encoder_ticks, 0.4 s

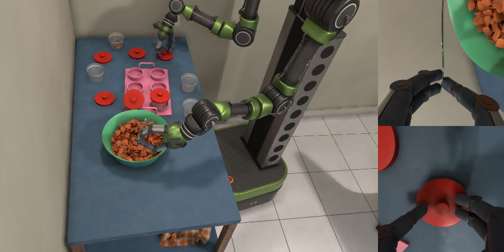R joints 37 -9 113 36 -87 117, 401 -378 807, 0 0 -100, -87 -50 0, 40, tips 0 -29 145, 12 28 146, -12 28 146. L joints 11 7 102 5 -65 -41, 698 263 958, 94 -29 -19, -5 43 -90, 0, tips 0 9 144, 12 -5 146, -12 -6 146. Torso joints 618. Base. Camera 886 944 1839, -31 -59 -75, -93 35 11
2467,1951,3331,2462,1061,3378,40,0,-29,145,12,28,146,-12,28,146,2168,2125,3207,2102,1305,1583,0,0,9,144,12,-5,146,-12,-6,146,618,0,0,2048

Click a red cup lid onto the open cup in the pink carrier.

2467,1950,3329,2462,1062,3378,29,0,-22,145,12,22,146,-12,22,146,2168,2125,3207,2102,1303,1583,0,0,-16,129,12,16,134,-12,18,132,618,0,0,2048
